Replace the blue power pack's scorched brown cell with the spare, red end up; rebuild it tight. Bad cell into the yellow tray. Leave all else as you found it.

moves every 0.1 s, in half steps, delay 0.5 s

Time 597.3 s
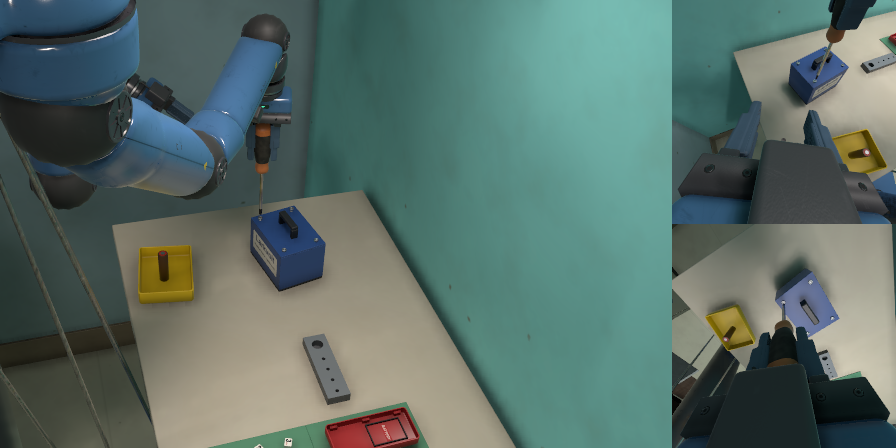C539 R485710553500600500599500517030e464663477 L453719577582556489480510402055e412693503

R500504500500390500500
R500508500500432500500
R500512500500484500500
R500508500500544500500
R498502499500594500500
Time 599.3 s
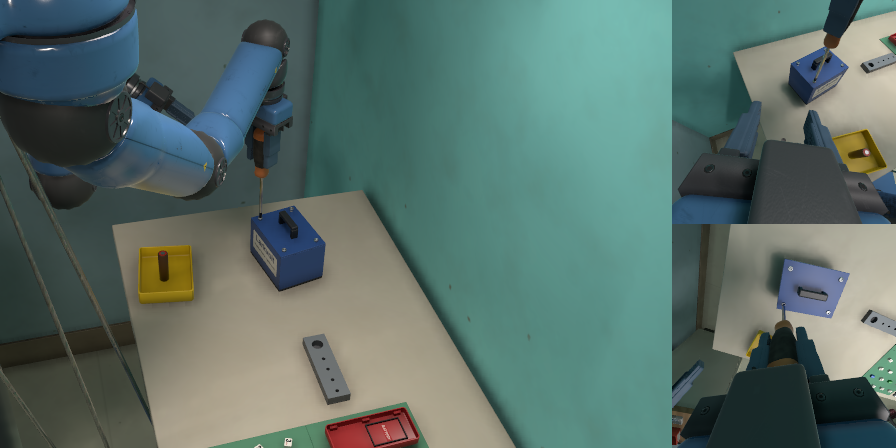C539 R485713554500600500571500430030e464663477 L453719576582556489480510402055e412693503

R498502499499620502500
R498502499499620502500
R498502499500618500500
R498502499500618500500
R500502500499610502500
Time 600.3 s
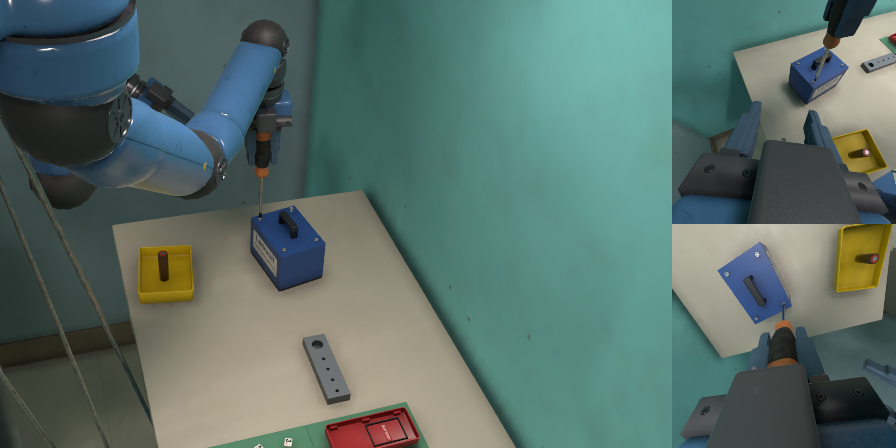C539 R485713554501600500401501487030e464663477 L453719576582556489481510402055e412693503

R500492500
R500482500499490502500
R500482500499450502500
R498492499500406500500
R498498499500386500500
R498498499500382500500
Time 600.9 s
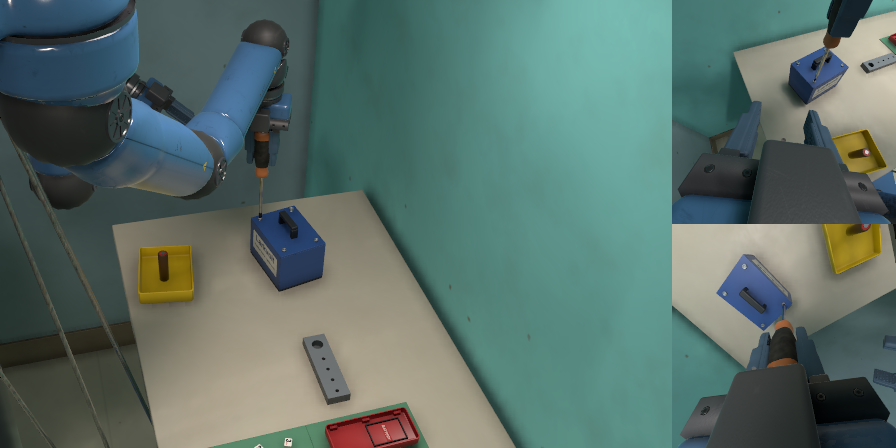C539 R485713554501600500400501508030e464663477 L453719576582556489481510402055e412693503

R500498500500382500500
R501500498500382500500
R501500498500382500500
R500500500499382502500
R500498500499382502500
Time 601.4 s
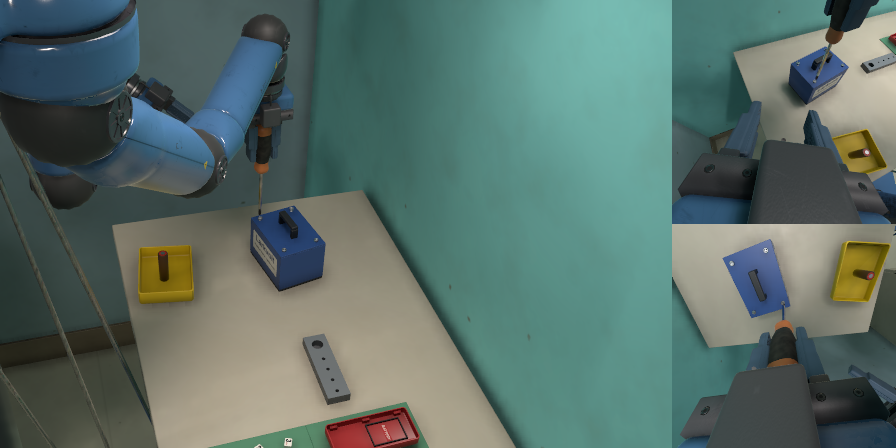C539 R485711554500600500413500451030e464663477 L453719577582556489481510402055e412693503

R501498498500382500500
R501500498500380500500
R498500499500380500500
R500498500500382500500
R500498500500382500500
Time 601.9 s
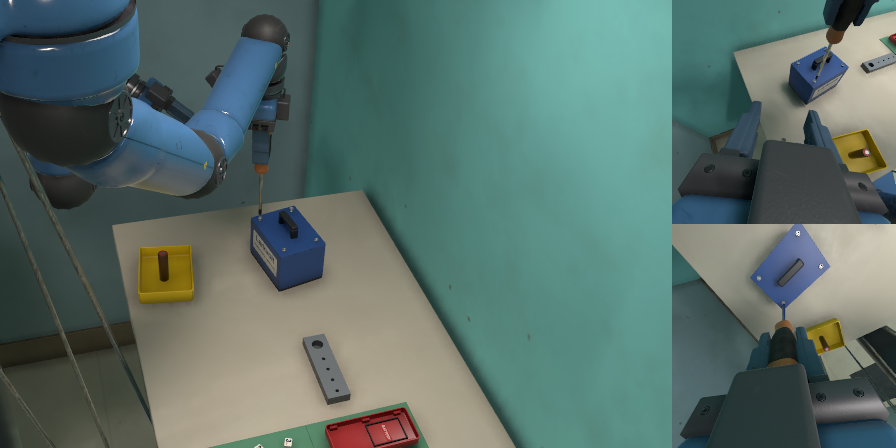C539 R485711553500600500495500400030e464663477 L453719577582556489480510402055e412693503

R500498500500382500500
R500500500500382500500
R500500500500382500500
R501500498500382500500
R500500500500382500500
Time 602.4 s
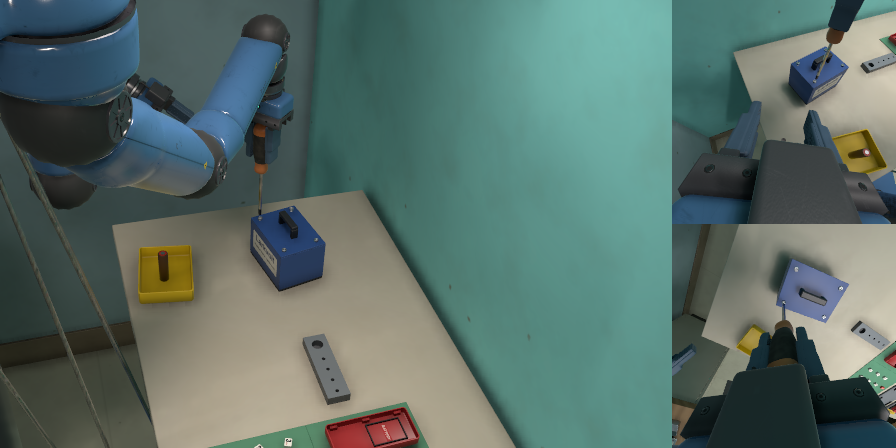C539 R485711553500600500593500462030e464663477 L453719577582556489480510402055e412693503

R500502500500382500500
R500504500500382500500
R500506500500390500500
R500508500500430500500
R500510500500484500500
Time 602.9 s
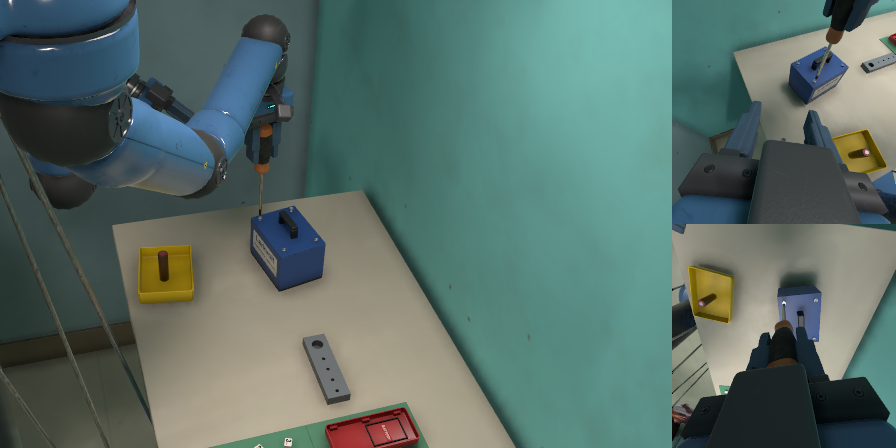C539 R485711553500600500575500566030e464663477 L453719577582556489480510402055e412693503

R500508500500546500500
R501504498500594500500
R501502498500614500500
R501502498500618500500
R498502499500620500500
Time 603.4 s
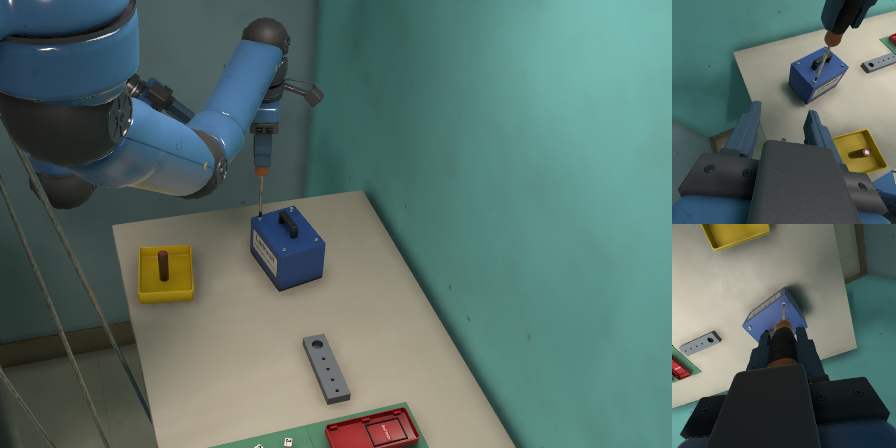C539 R485712554500600500488500599030e464663477 L453719577582556489480510402055e412693503

R498502499500618500500
R498502499500618500500
R499502498500618500500
R499502498500618500500
R500502500499618502500
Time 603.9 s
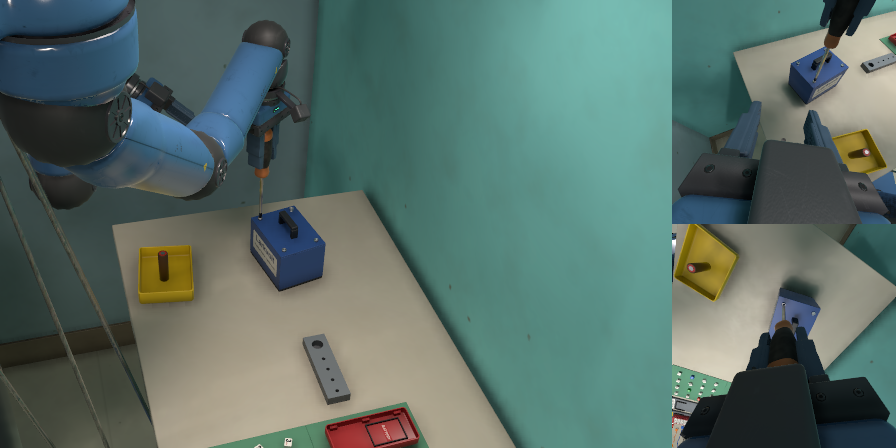C539 R485713553500600500562500578030e464663477 L453719576582556489481510402055e412693503

R500502500499618502500
R498502499499620502500
R498502499500618500500
R498502499500618500500
R498502499499618502500
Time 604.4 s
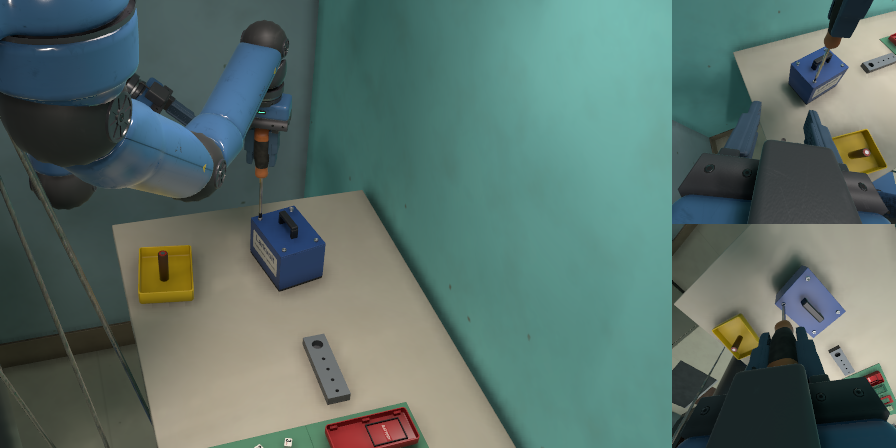C539 R485713553501600501598499478030e464664476 L453719577582556489481510402055e412693503

R498502499499618502500
R498502499499618502500
R498502499499620502500
R498502499499618502500
R498502499499618502500
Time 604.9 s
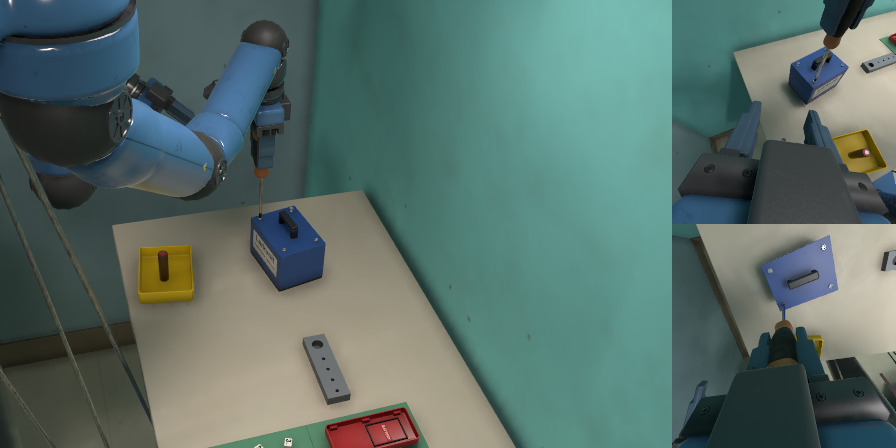C539 R485713554501600500534500406030e464663477 L453719577582556489480510402055e412693503

R498502499500618500500
R500502500500610500500
R500502500499570502500
hold
hold
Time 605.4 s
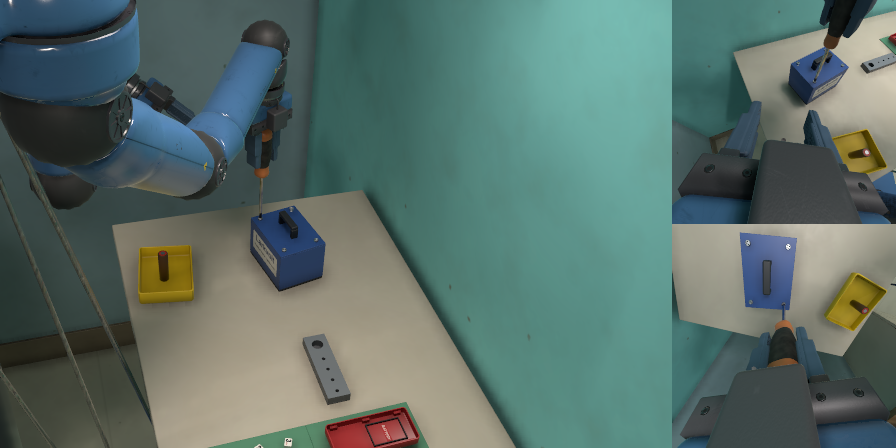C539 R485713554500600500422500437030e464663477 L453719576582556489480510402055e412693503

hold
R498492499
R498482499500492500500
R498482499500450500500
R500492500500406500500
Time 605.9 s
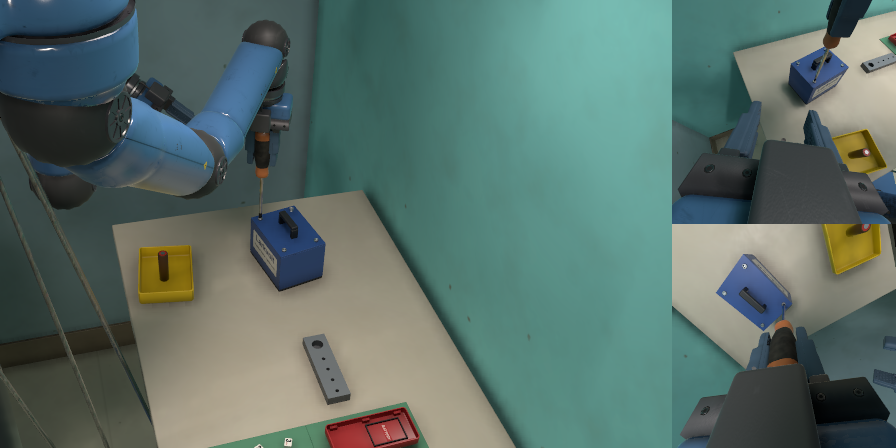C539 R485713554500600500400500508030e464663477 L453719576582556489481510402055e412693503

R500498500500386500500
R500498500500382500500
R498498499500382500500
R498500499499382502500
R500500500499380502500
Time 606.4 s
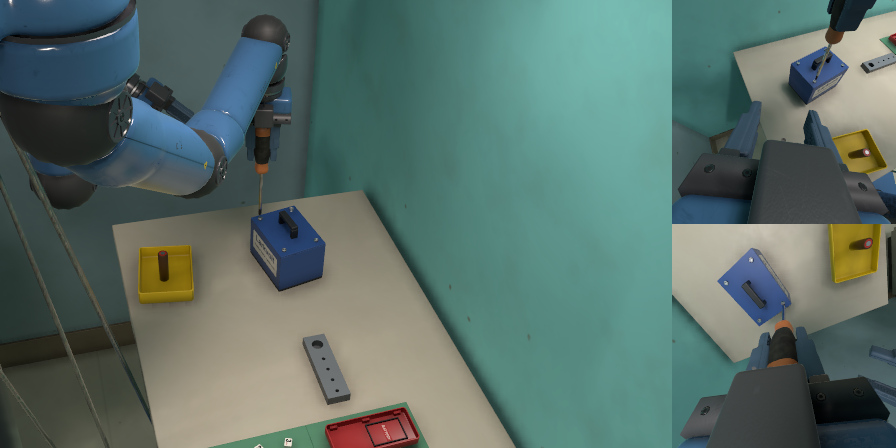C539 R485711554500600500402500482030e464663477 L453719577582556489480510402055e412693503

R501498498500382500500
R501498498500382500500
R501500498500382500500
R500500500500382500500
R500498500500382500500
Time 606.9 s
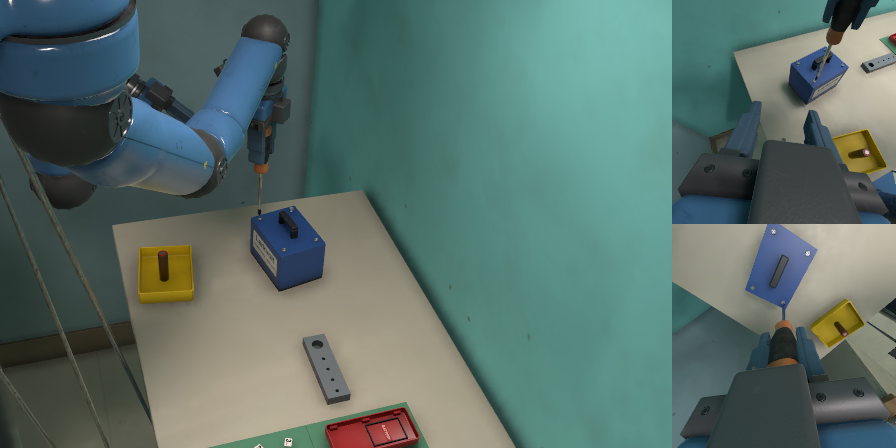C539 R485711554500600500473500404030e464663477 L453719577582556489481510402055e412693503

R500498500500380500500
R500498500500382500500
R501500498500382500500
R501500498500382500500
R500500500500382500500
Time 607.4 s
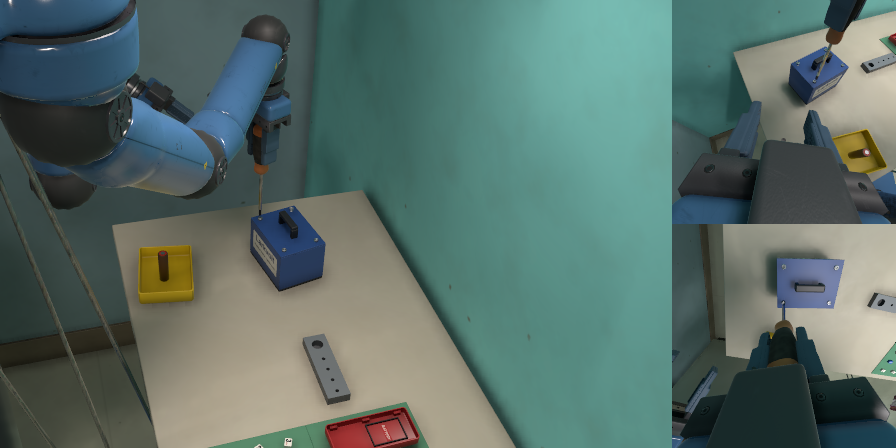C539 R485711553500600500574500433030e464663477 L453719577582556489480510402055e412693503

R500500500500382500500
R500500500500380500500
R500502500500380500500
R500504500500382500500
R500504500500390500500
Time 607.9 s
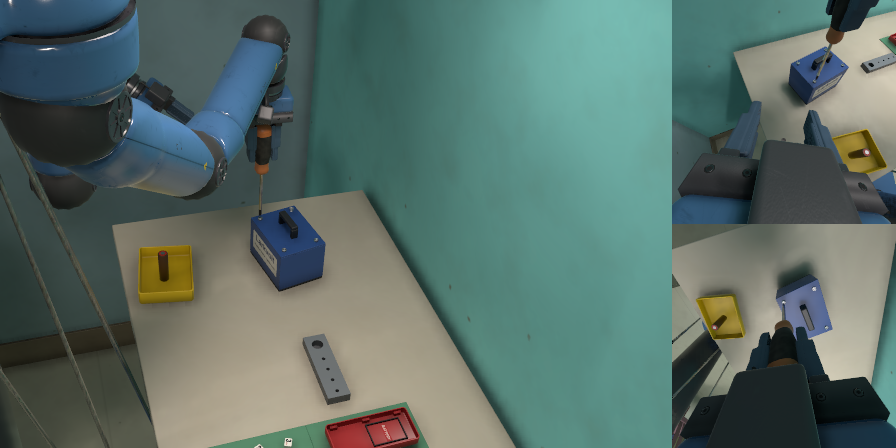C539 R485711553500600500593500538030e464663477 L453719577582556489480510402055e412693503

R500508500500432500500
R500512500500484500500
R500508500500546500500
R498502499500594500500
R499502498500614500500
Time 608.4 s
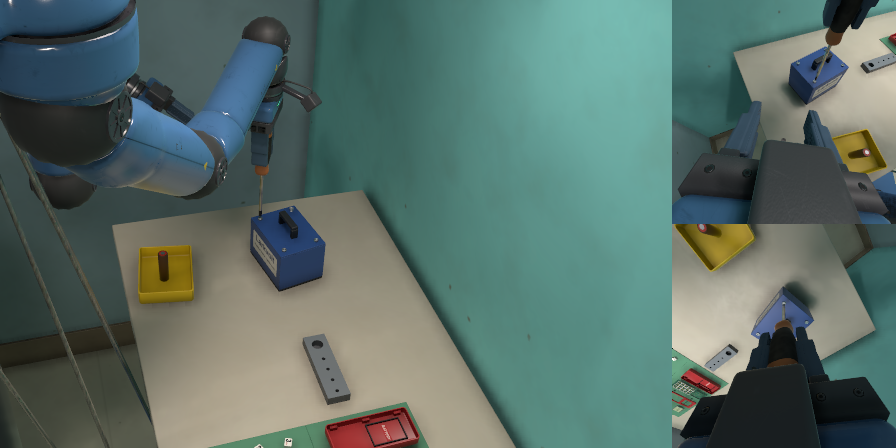C539 R485712553500600500507500600030e464663477 L453719577582556489481510402055e412693503

R501502498500618500500
R501502498500618500500
R498502499500618500500
R498502499500618500500
R499502498500618500500
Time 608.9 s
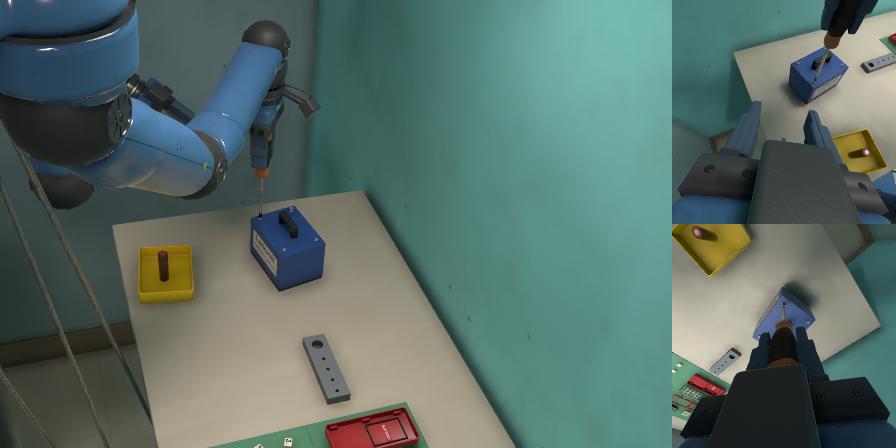C539 R485713554500600500533500594030e464663477 L453719576582556489480510402055e412693503

R501502498499618502500
R500502500499620502500
R498502499499620502500
R498502499500618500500
R498502499499618502500
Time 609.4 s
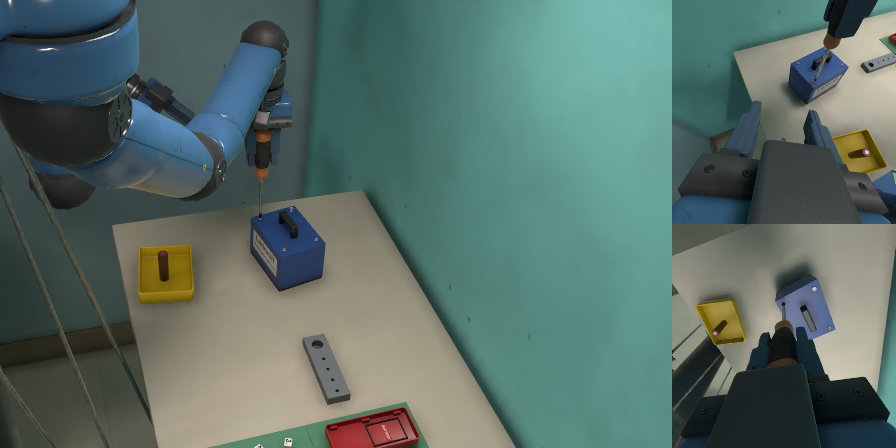C539 R485713553501600500599499511030e464664477 L453719576582556489480510402055e412693503

R498502499499618502500
R498502499499618502500
R498502499499618502500
R498502499499618502500
R498502499499618502500
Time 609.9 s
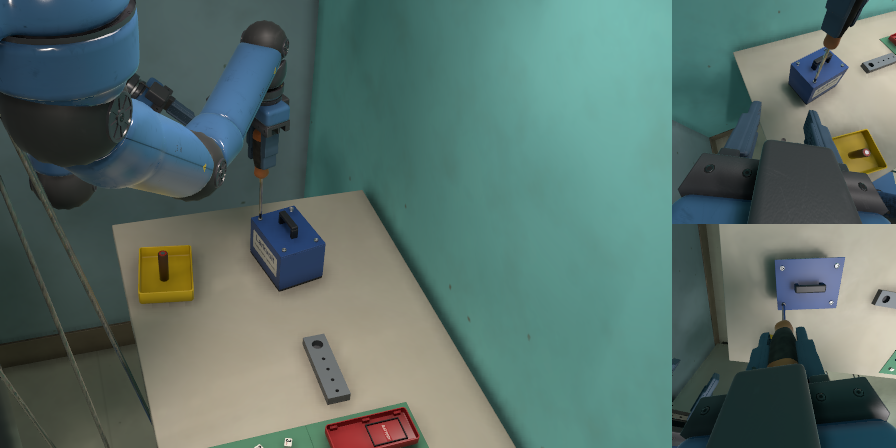C539 R485713553501600500553500416030e464664477 L453719576582556489480510402055e412693503

R498502499499618502500
R498502499499618502500
R498502499500618500500
R498502499500610500500
R500502500499570502500
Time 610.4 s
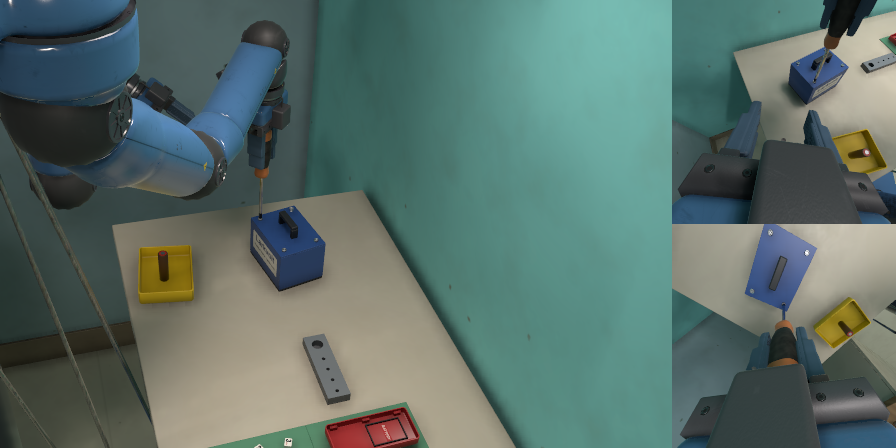C539 R485713554500600500447500415030e464663477 L453719576582556489480510402055e412693503

hold
R498502499500504500500
R498502499
hold
R500500500
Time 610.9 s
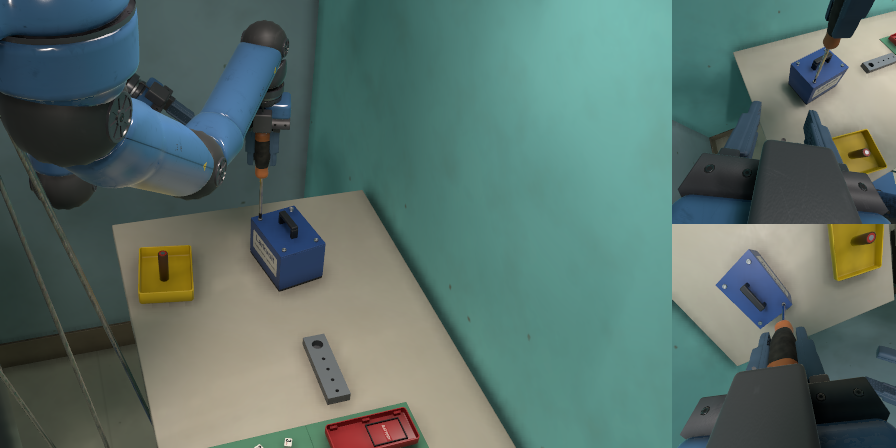C539 R485713554501600500400501503030e464663477 L453719576582556489481510402055e412693503

R500492500
R500482500499490502500
R500482500499450502500
R500492500500406500500
R498498499502386501500
R498498499500382500500
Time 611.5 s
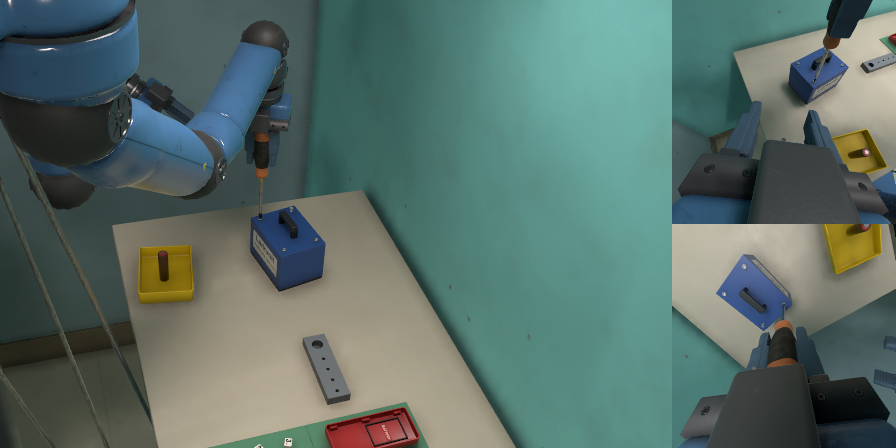C539 R485713554501600500400501508030e464663477 L453719576582556489481510402055e412693503

R500498500500382500500
R500500500500382500500
R501500498500382500500
R499500498500382500500
R498498499500382500500
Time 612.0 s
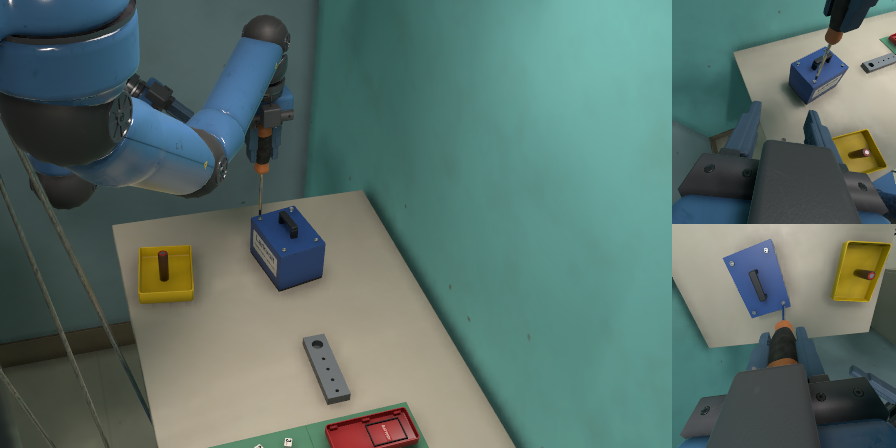C539 R485711554500600500413500451030e464663477 L453719577582556489481510402055e412693503

R500498500500382500500
R500498500500380500500
R501500498498380499500
R501500498498382499500
R500498500500382500500
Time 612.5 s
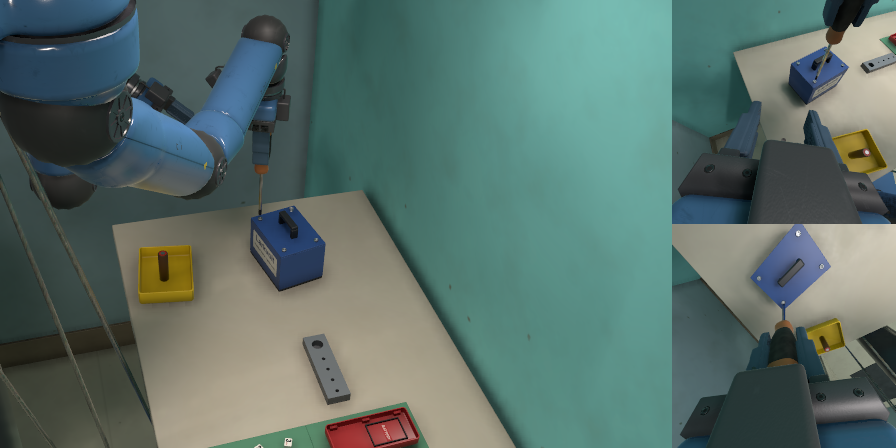C539 R485711553500600500506500400030e464663477 L453719577582556489480510402055e412693503

R500498500500382500500
R500500500500382500500
R500500500500382500500
R500500500500382500500
R500502500500382500500
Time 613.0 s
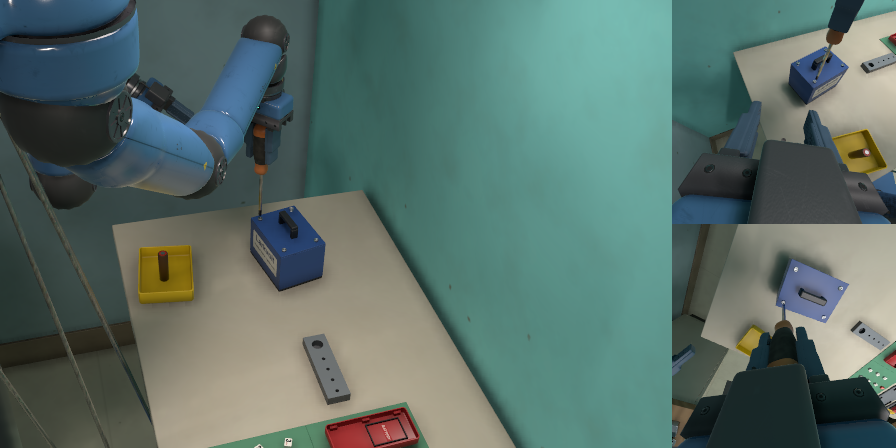C539 R485711553500600500592500462030e464663477 L453719577582556489480510402055e412693503

R500502500500382500500
R500502500500382500500
R500504500500390500500
R500508500500432500500
R501512498500484500500
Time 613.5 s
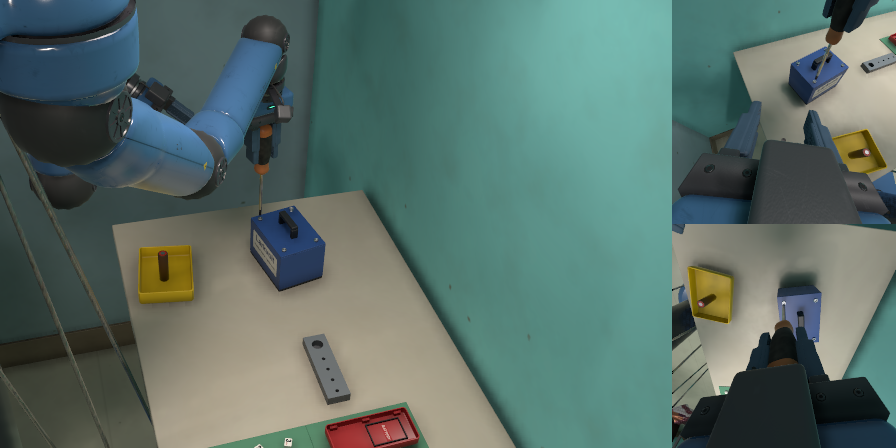C539 R485711553500600500575500566030e464663477 L453719577582556489480510402055e412693503

R501508498500544500500
R500504500500590500500
R500502500500610500500
R498502499500614500500
R499502498500616500500
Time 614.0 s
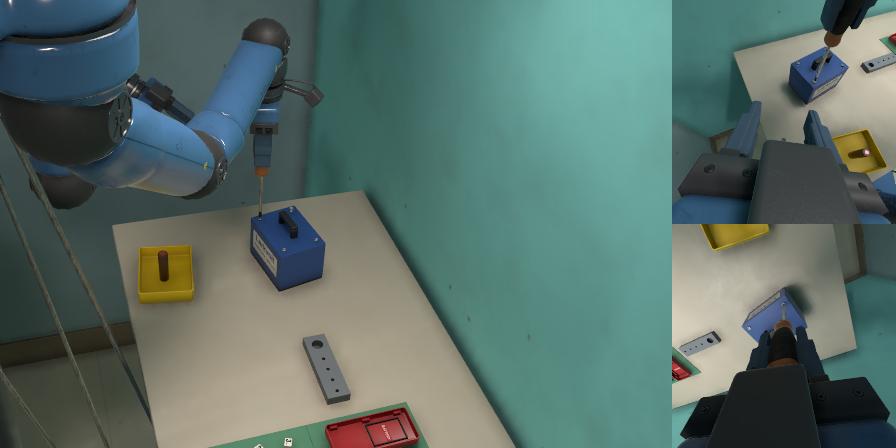C539 R485713554500600500489500599030e464663477 L453719577582556489480510402055e412693503

R499502498500616500500
R500502500500614500500
R500502500500614500500
R500502500500614500500
R498502499500614500500
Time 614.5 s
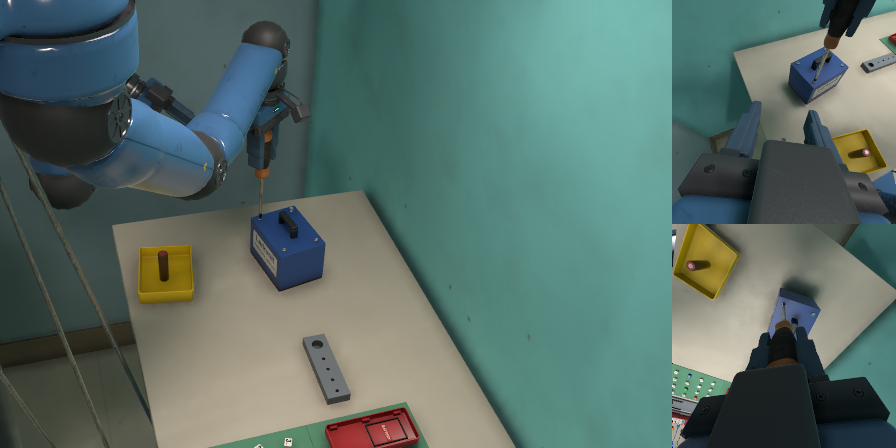C539 R485713553500600500560500580030e464663477 L453719576582556489480510402055e412693503

R498502499499614502500
R500502500499614502500
R498502499499614502500
R498502499500616500500
R498502499500614500500
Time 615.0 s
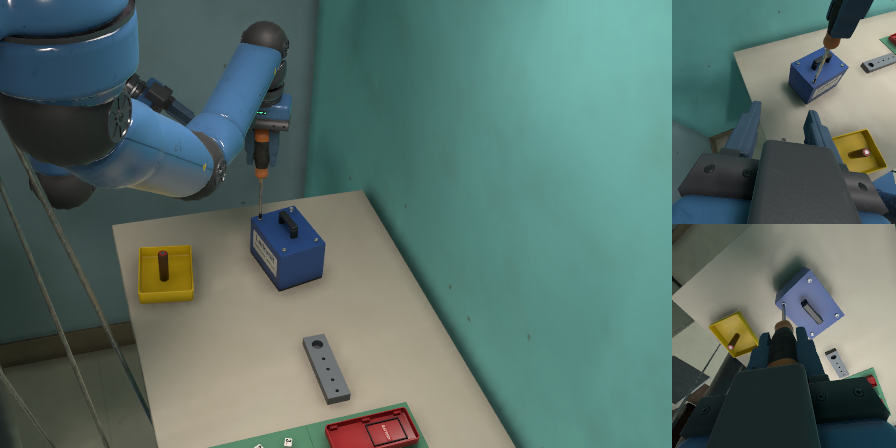C539 R485713553501600500599500484030e464663477 L453719576582556489481510402055e412693503

R498502499499614502500
R498502499499614502500
R498502499499616502500
R498502499499616502500
R498502499500616500500
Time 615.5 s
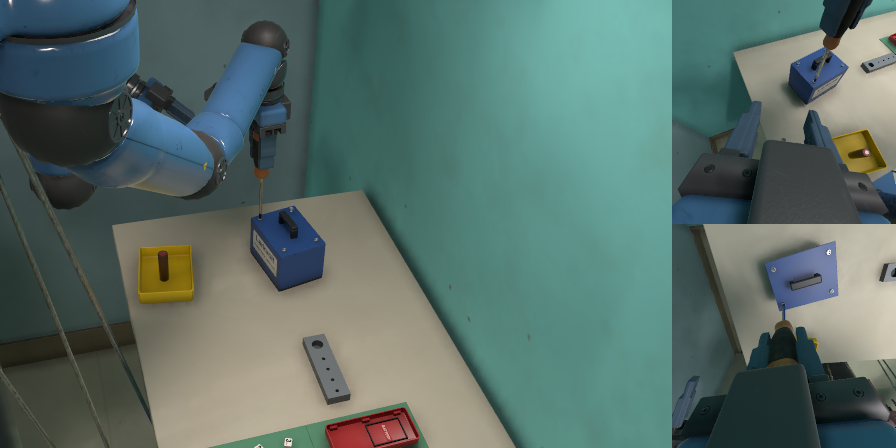C539 R485713554501600500532500405030e464663477 L453719576582556489480510402055e412693503

R499502498500616500500
R501502498502610501500
R500502500501570502500
R500502500499528502500
hold
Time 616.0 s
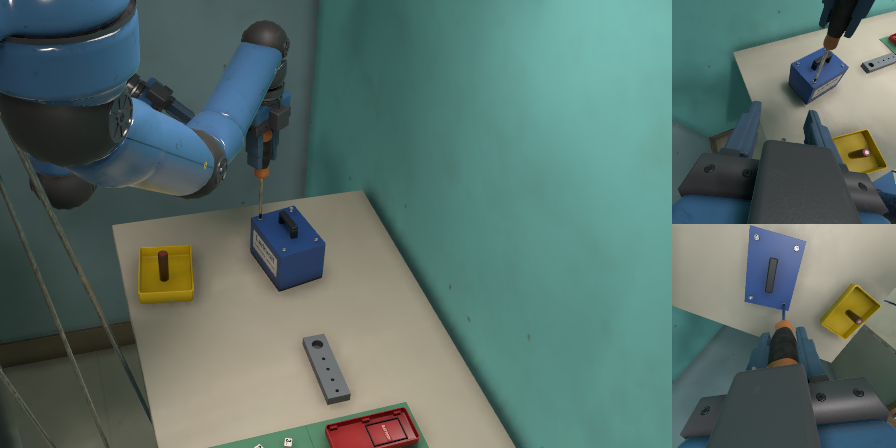C539 R485713554500600500432500426030e464663477 L453719576582556489480510402055e412693503

hold
R498502499500496500500
R498500499500490500500
R501492498500490500500
R501482498499486502500
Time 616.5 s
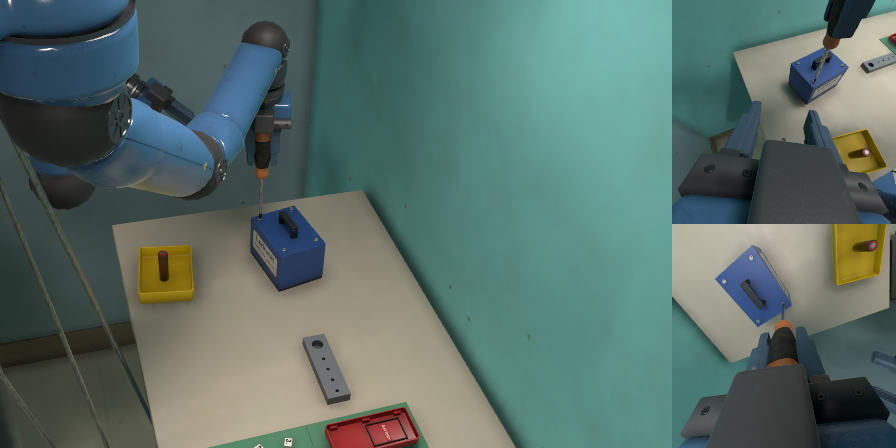C539 R485713554500600500401500489030e464663477 L453719576582556489481510402055e412693503

R500478500499452502500
R500482500500410500500
R500490500500390500500
R500496500500388500500
R500498500500388500500
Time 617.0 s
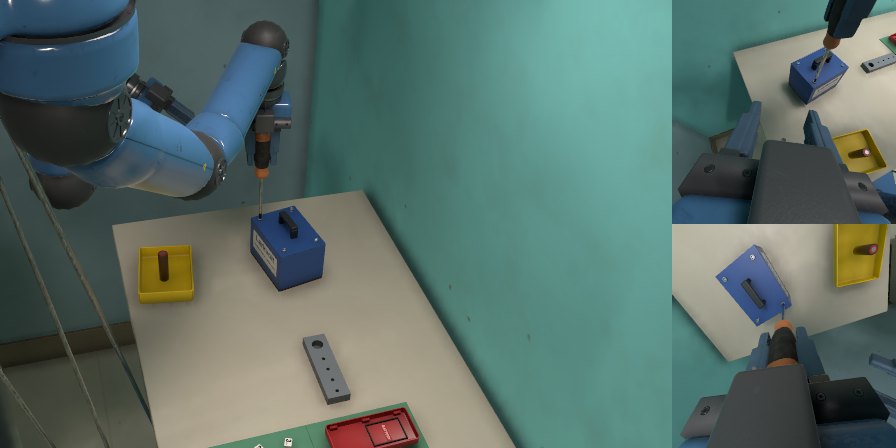C539 R485713554500600500401500485030e464664477 L453719577582556489480510402055e412693503

R500500500500388500500
R500500500500386500500
R498498499500386500500
R498498499500388500500
R500500500500388500500
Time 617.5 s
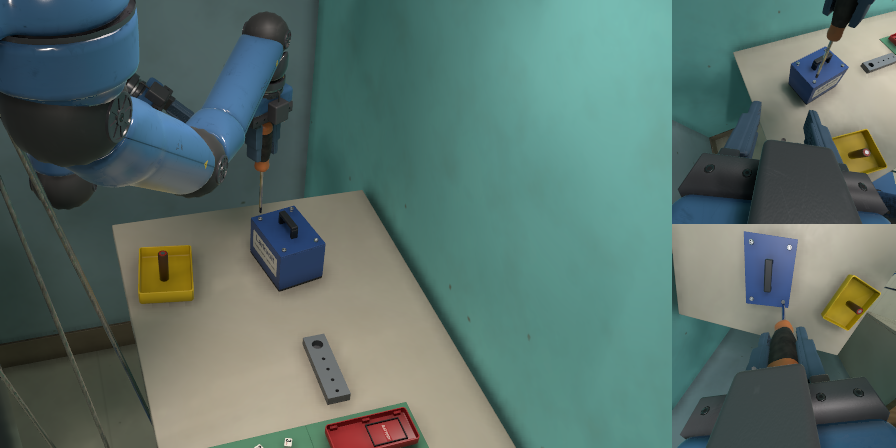C539 R485710554500600500441500420030e465663477 L453719577582556489480510402055e412693503

R500500500500388500500
R502498501500386500500
R509498505500386500500
R520498510500388500500
R533500517500388500500
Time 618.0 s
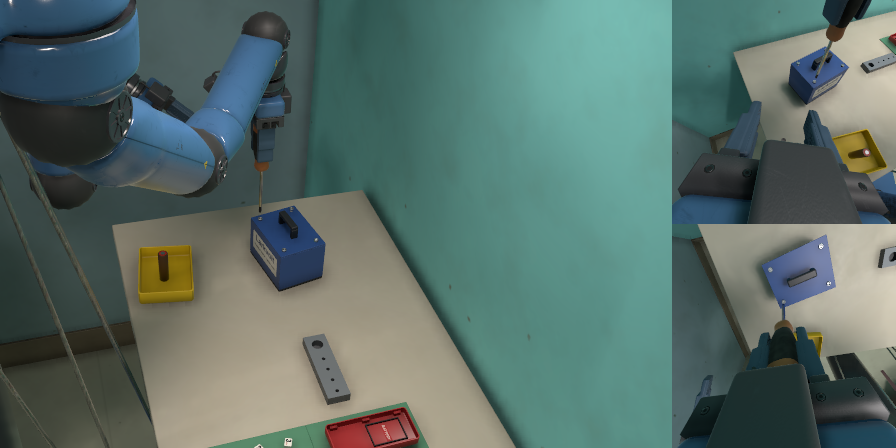C539 R485710554500600500542500409030e464663477 L453719577582556489480510402055e412693503

R542500522500388500500
R547498525500388500500
R545498524500386500500
R536498520500386500500
R523498514502388499500
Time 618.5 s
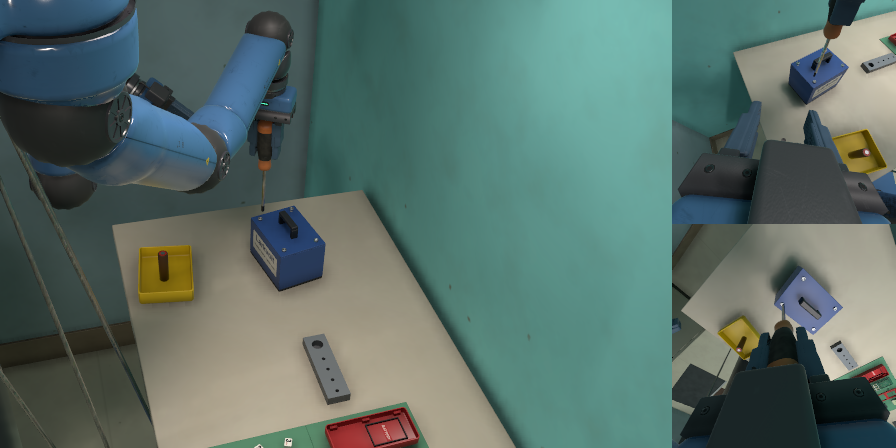C539 R486710554500600500598500482030e466661478 L453719577582556489481510402055e412693503

R511502507502388499500
R504506501500394500500
R500512500500434500500
R500516500500484500500
R499514498500542500500
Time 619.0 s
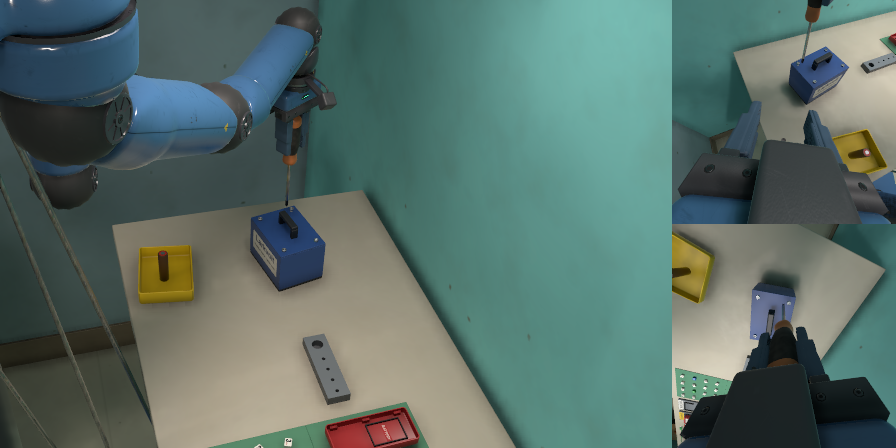C539 R499710561500600499555501584030e472648486 L453719577582556489481510402055e412693503

R499504498500588500500
R499504498500608500500
R499504498500612500500
R499504498500612500500
R499504498499612502500
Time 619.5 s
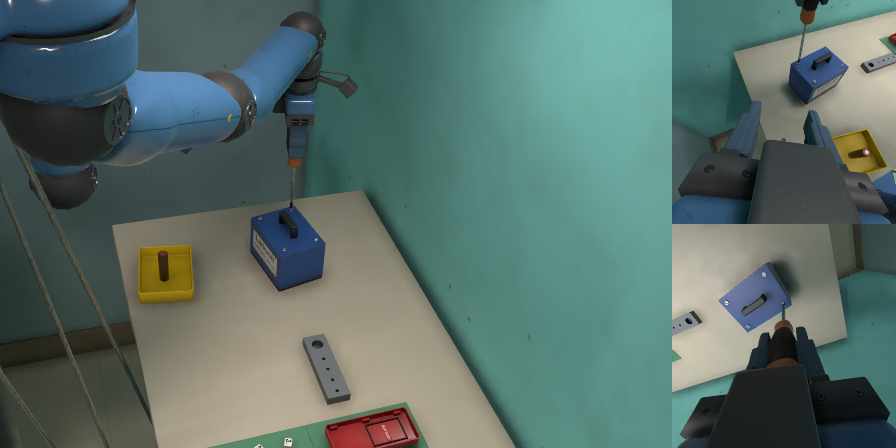C539 R500712562500600500487500599030e473646487 L453719576582556489481510402055e412693503

R498502499499612502500
R498502499500610500500
R498502499500610500500
R499502498499610502500
R499502498499610502500
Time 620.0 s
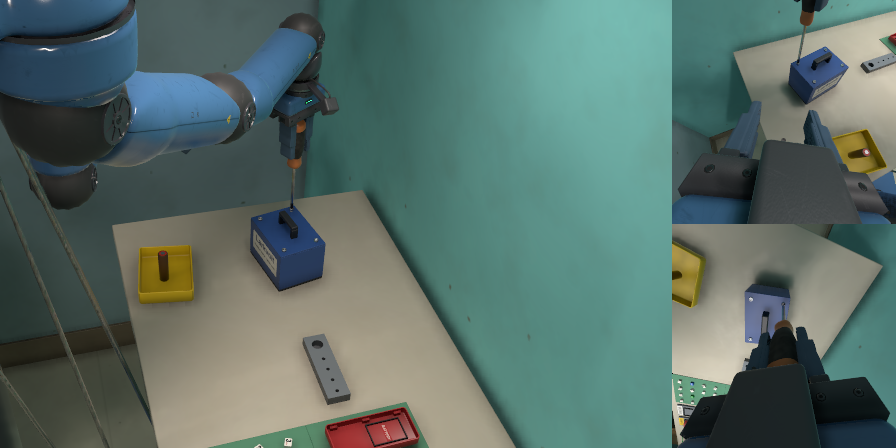C539 R500713562501600500573499568030e473646487 L453719576582556489481510402055e412693503

R498502499500610500500
R498502499500610500500
R500502500500610500500
R500502500501610502500
R501502498502610501500
